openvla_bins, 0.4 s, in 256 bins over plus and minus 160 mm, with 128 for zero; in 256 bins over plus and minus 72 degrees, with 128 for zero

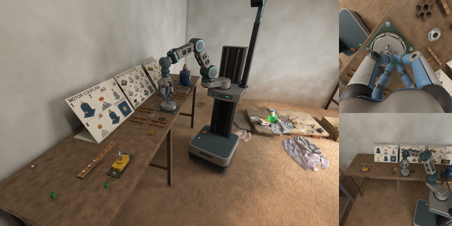R -30 -130 1268, 1 87 49, -94 -16 29, 10, tips 0 -15 157, 14 0 157, 0 14 157, -15 0 157. Base. Camera 617, -1 -87 -49

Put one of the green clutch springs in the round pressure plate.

128 133 131 128 128 128 0 128 128 128 128 128 128 128 128 128 128 128 128 128 128 128
